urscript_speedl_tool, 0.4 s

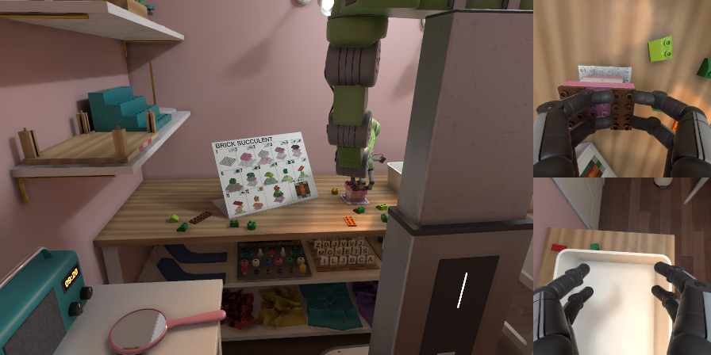R 993 285 1265, 49 87 8, 16 0 -99, 86, tips 18 -51 146, 18 51 147, -18 51 146, -18 -51 147. L 388 494 1225, -1 100 -1, 12 -1 -99, 20, tips 18 19 129, 18 -17 129, -18 -18 129, -18 18 129. Base. Camera 562, 0 34 94, 100 0 0

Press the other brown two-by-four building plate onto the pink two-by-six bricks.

speedl(in_tool([0.000, 0.001, 0.000, 0.00, 0.00, 0.00]), a=5) # right
rq_move(81) # right
set_thumb([0.000, 0.000, 0.000]) # right
set_index([0.000, 0.000, 0.000]) # right
set_middle([0.000, 0.000, 0.000]) # right
set_ring([0.000, 0.000, 0.000]) # right
speedl(in_tool([-0.001, -0.001, 0.009, 0.00, 0.00, 0.00]), a=5) # left
rq_move(245) # left
set_thumb([0.000, 0.000, 0.000]) # left
set_index([0.000, 0.000, 0.000]) # left
set_middle([0.000, 0.000, 0.000]) # left
set_ring([0.000, 0.001, -0.003]) # left
set_base([0.000, 0.000, 0.000])
